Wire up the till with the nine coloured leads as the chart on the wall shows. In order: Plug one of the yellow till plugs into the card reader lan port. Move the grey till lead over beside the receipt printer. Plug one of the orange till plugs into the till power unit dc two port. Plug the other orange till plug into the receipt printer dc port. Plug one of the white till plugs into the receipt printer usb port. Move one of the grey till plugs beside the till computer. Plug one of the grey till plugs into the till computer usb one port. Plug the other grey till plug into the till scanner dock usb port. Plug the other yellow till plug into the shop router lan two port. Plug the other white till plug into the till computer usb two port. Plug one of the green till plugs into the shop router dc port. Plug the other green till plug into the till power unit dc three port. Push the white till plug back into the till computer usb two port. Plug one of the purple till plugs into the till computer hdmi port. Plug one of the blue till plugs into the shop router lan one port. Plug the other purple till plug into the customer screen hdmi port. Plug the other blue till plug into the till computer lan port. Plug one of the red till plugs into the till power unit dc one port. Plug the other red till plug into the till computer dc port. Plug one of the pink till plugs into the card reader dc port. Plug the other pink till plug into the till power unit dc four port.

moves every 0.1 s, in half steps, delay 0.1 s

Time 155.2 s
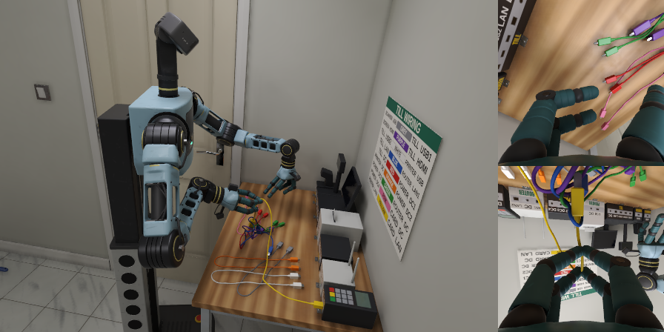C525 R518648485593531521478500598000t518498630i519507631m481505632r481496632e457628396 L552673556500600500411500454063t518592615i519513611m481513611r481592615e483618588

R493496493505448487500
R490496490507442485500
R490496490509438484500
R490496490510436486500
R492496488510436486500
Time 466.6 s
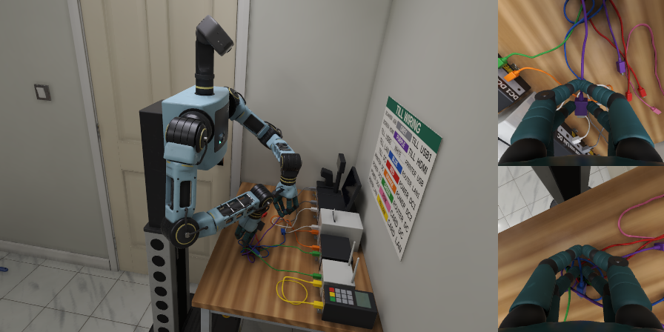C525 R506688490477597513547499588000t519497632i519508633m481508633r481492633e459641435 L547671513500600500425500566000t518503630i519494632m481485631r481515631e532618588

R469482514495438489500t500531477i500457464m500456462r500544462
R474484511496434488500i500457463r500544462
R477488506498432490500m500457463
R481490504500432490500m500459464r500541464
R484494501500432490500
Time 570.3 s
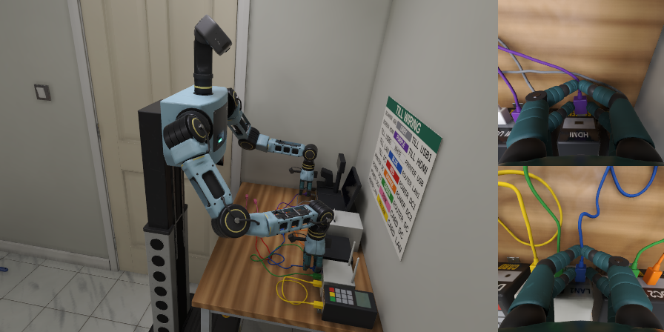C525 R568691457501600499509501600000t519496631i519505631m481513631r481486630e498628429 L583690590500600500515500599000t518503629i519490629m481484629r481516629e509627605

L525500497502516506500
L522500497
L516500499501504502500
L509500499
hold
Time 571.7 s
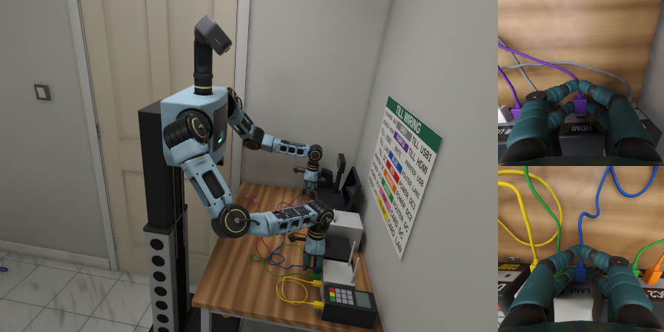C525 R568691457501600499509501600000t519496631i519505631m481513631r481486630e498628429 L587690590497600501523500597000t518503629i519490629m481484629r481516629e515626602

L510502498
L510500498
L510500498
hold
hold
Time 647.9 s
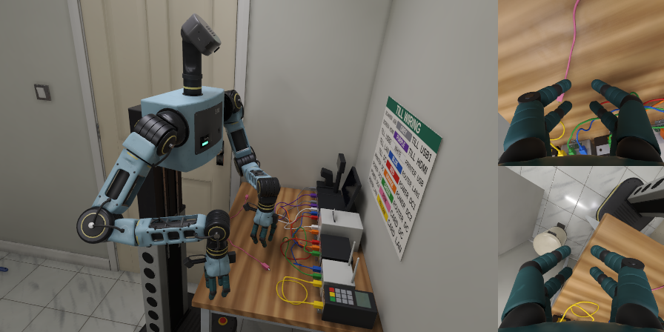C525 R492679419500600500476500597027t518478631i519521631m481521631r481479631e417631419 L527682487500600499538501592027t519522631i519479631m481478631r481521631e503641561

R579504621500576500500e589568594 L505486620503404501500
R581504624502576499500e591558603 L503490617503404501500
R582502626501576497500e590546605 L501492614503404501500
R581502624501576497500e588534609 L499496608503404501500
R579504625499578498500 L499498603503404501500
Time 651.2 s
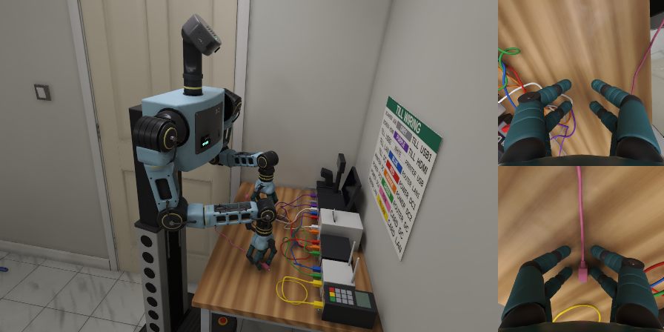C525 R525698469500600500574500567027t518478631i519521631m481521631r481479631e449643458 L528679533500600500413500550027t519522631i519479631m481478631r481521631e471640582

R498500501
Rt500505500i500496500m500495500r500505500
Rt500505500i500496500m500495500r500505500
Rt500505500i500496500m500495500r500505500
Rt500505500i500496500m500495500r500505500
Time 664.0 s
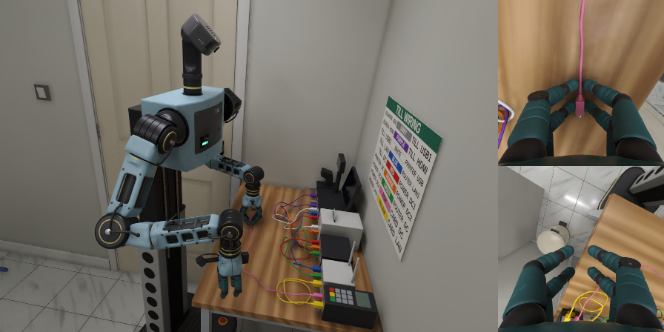C525 R499676415500600500476500597019t519483631i519517631m481518631r481483631e423633418 L515698535500600500400500494001t519508631i519491631m481484631r481513632e451634576

Lt500495500i500505500
Lt500494500i500506500
Lt500493499i500507499
Lt500495498r500498499
Lt500485492i500521489m500518493r500481492
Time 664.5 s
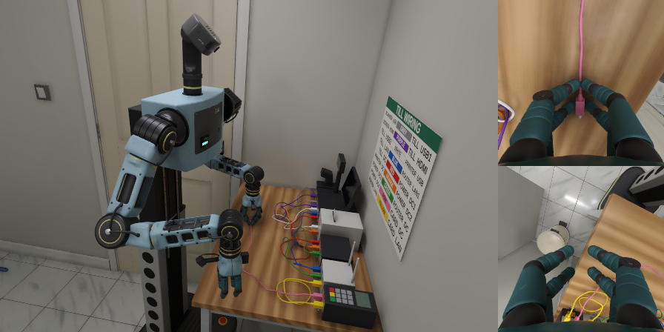C525 R498676414500600500476500597019t519483631i519517631m481518631r481483631e423633418 L515698535500600500400500494000t519506633i519492633m481484631r481514631e451634576

Lt500475484i500536475m500533482r500467480
Lt500469477i500544462m500541471r500460469
Lt500470478i500543463r500461470
hold
Lt500471479
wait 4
L502488499500504500500
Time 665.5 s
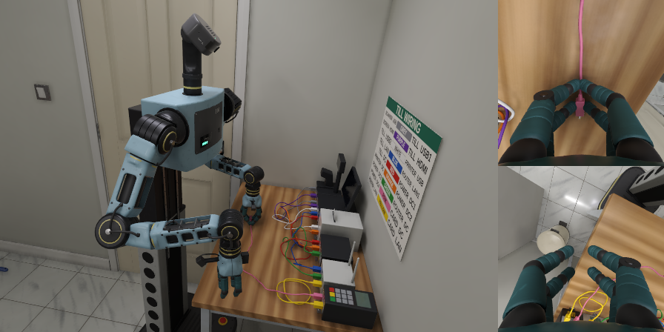C525 R499676415500600500476500597019t519483631i519517631m481518631r481483631e423633418 L515698535500600500400500494000t519503631i519493632m481487630r481510630e451634576

L509466496500510500500
L522446482500526500500
L537432462500548500500
L548438440500568500500
L555450425500582500500
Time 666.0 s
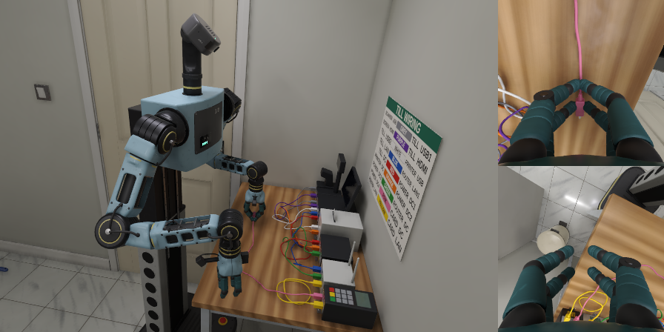C525 R498676415501600500476500597019t519483631i519517631m481518631r481483631e423633418 L520688530500600500401500517000t519503631i519493632m481487630r481510630e460638576

L560464417500590500500
L560472415500592500500
L559476410500594500500
L560478405500594500500
L560482397498592501500
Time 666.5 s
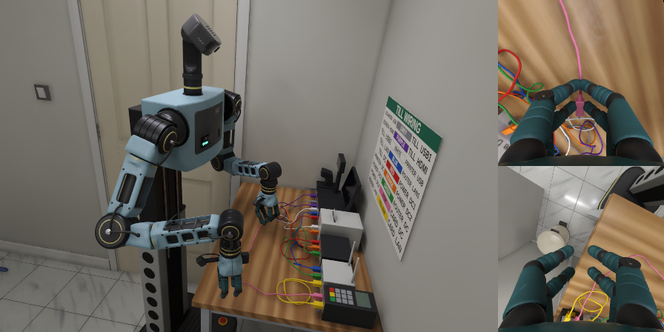C525 R499677415500600500476500597019t519483631i519517631m481518631r481483631e423633418 L532682511500600501432500573000t519503631i519493632m481487630r481510630e485643569

R498500501 L560486390498586501500
L558490384498582501500
L558494380497580499500
L559496381497576499500
L565500387497572499500
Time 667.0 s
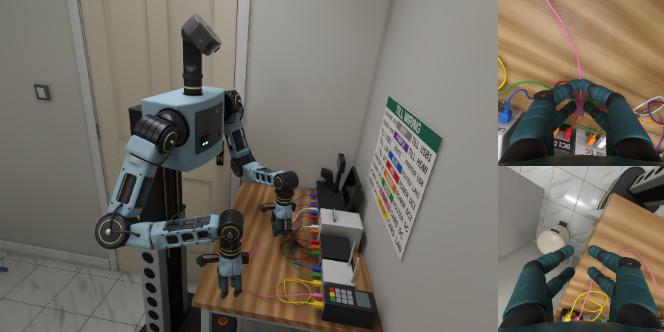C525 R499677414500600500476500597019t519483631i519517631m481518631r481483631e423633418 L546681485500600501490499599000t519503631i519494632m481487630r481510630e507639552

L576508399497560499500
L590520419497542499500
L584534442497526499500
L564548466i500542464
L536546485
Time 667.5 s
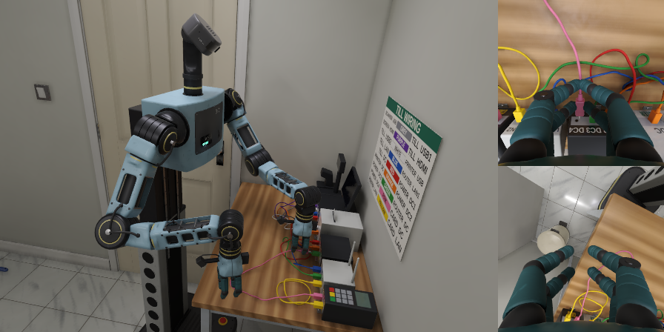C525 R499677414500600500476500597019t519483631i519517631m481518631r481483631e423633418 L561686472499600502515498599000t519503631i519494632m481487630r481510630e520627535

hold
L503514501496500498500
hold
hold
hold
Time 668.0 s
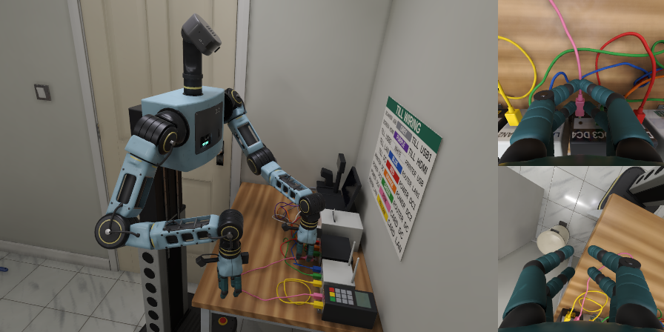C525 R499677414500600500476500597019t519483631i519517631m481518631r481483631e423633418 L563690471500600500515499599000t519503631i519494632m481487630r481510630e521626534

hold
L496498501 B501501500
L491498497 B503504500
L485500493 B504507500
L480500489 B506509500
L475500485 B507510500
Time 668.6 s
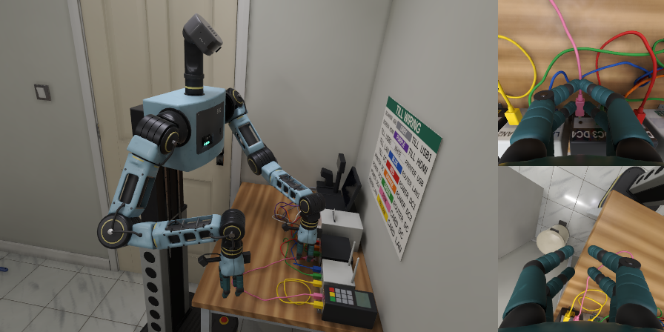C525 R501677416500600500476500597019t519483631i519517631m481518631r481483631e425633420 L564690471500600500515500599000t519503631i519494632m481487630r481510630e522626535

L470498482 B508511500
L469498480 B508512500
L469498480 B508512500
L471498483 B507511500
L475498485 B506509500
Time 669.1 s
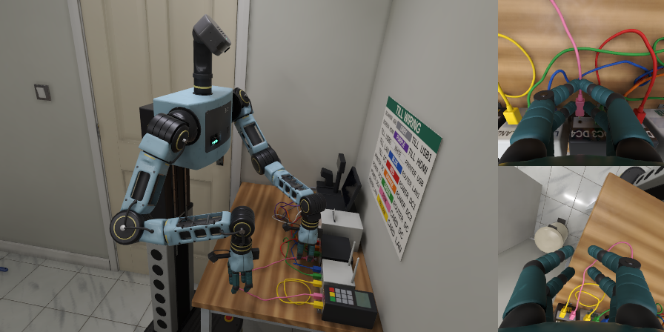C525 R508677421500600500476500597019t519483631i519517631m481518631r481483631e431633424 L564690471500600500515500599000t519503631i519494632m481487630r481510630e526626537

L478498489 B505507500
L482498491 B504505500
hold
hold
hold
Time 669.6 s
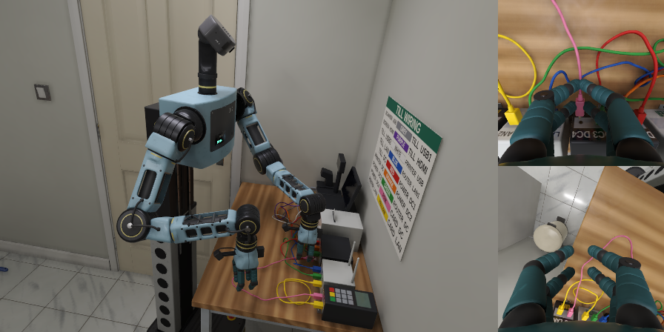C525 R509677422500600500476500597019t519483631i519517631m481518631r481483631e433633426 L564690470500600500515500599000t519503631i519494632m481487630r481510630e527627537

hold
hold
hold
L511502505502498506500
L518502505501496512500
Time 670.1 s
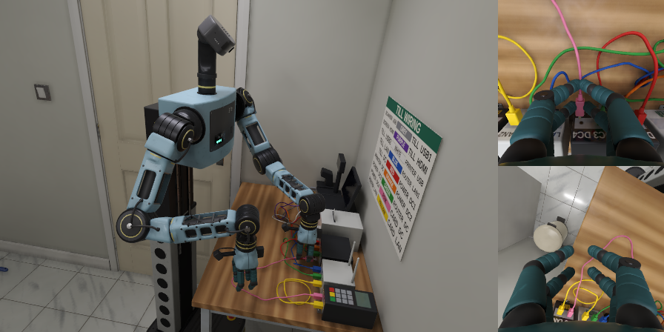C525 R509677422500600500476500597019t519483631i519517631m481518631r481483631e433633426 L564690470500600501515499599000t519503631i519494632m481487630r481510630e527626537

L519500504
L517498503
L513498501
L511498502500500500500
L510498500
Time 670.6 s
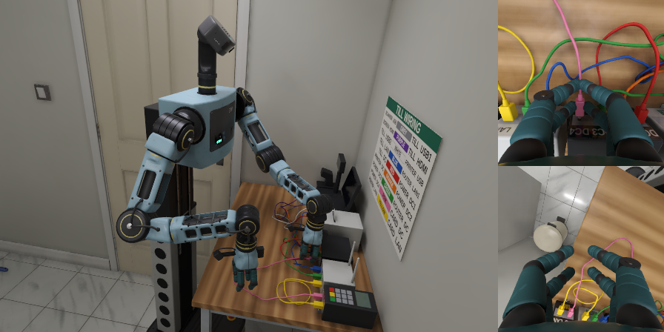C525 R509677422500600500476500597019t519483631i519517631m481518631r481483631e433633426 L567690470495600501514500599000t519503631i519494632m481487630r481510630e529623534

L513498501
L513500501
L514500500
L517500500
L517498500
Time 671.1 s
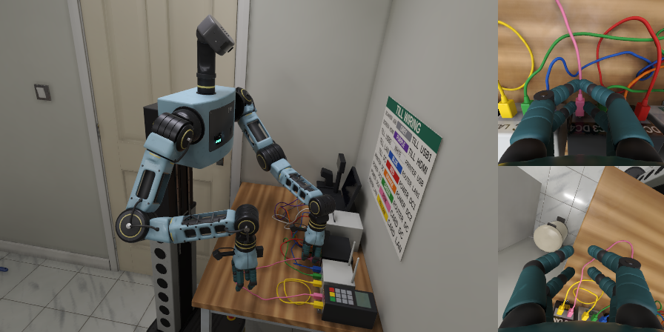C525 R509677422501600500476500597019t519483631i519517631m481518631r481483631e433633426 L569690470495600501514500599000t519503631i519494632m481487630r481510630e531620532

L520498501m500539472
L522500500
hold
hold
L513500501
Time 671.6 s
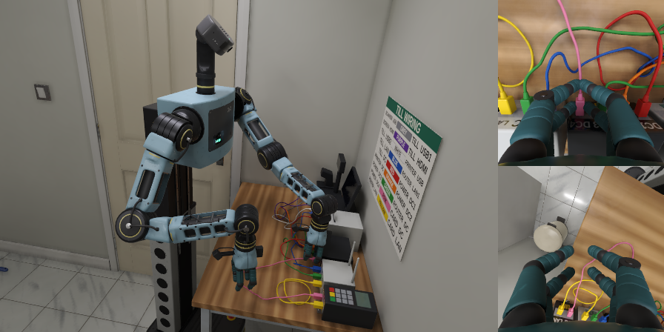C525 R509676422501600500476500597019t519483631i519517631m481518631r481483631e434633426 L570690470494600501514500599000t519503631i519494632m481487630r481510630e532618531

hold
hold
L507500503t499474482i500538469m500536475r500464474
L499500503t499489492i500522485m500522488r500479488
Lt500507499i500498497m500503499r500499499
L498496504t500514500i500489499m500496501r500507501
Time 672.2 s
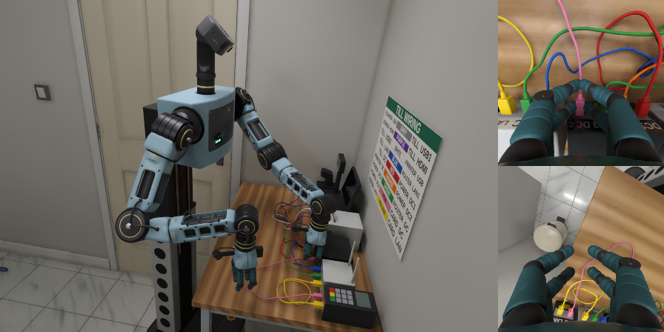C525 R509677422501600500476500597019t519483631i519517631m481518631r481483631e434633426 L570690470495600501514500599000t519506630i519494631m481487630r481512631e531619531

L493476505499500496500t500514501i500487500m500495501r500507501
L480450509500500493500t500509501r500507501
L447434525499498491500t500502500i500496501r500503500
L411432544497496492500
L385446565499494496500m500501500r500499500
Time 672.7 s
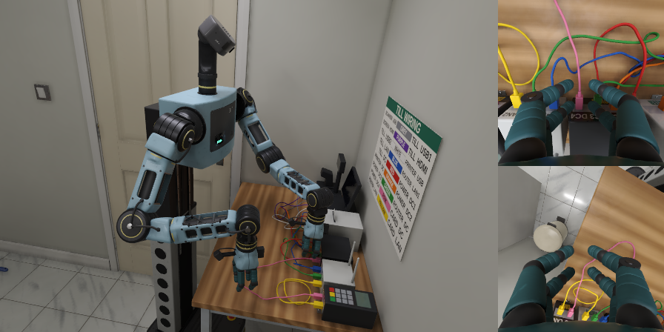C525 R509677422500600500476500597019t519483631i519517631m481518631r481483631e433633426 L564681472500600500513500599020t519518631i519482631m481482631r481519631e527628540

L374462582500490500500m500501500r500499500
L376476595501488502500
L384486607501484502500
L391492617502482503500
L399496618504482502500
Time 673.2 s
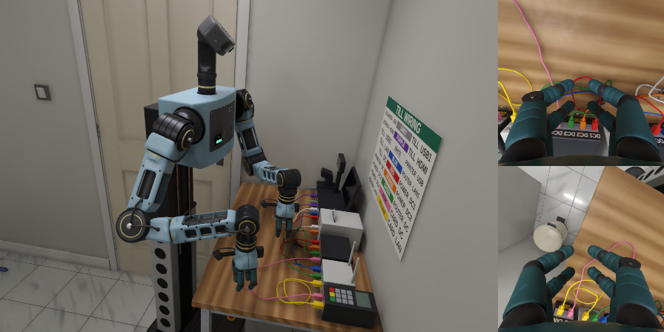C525 R509677422500600500476500597019t519483631i519517631m481518631r481483631e433633426 L540676491501600498504502600019t519518631i519482631m481483631r481518631e513641561

L415498605504484502500
L433498583504486502500
L459500553
L479500526
hold
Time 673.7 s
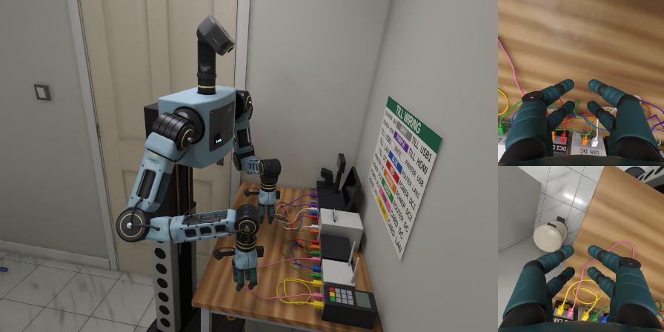C525 R509677422500600500476500597019t519483631i519517631m481518631r481483631e434633426 L528675507500600500495500600019t519518631i519482631m481483631r481518631e503643576

hold
L497498502500500500500
hold
hold
hold
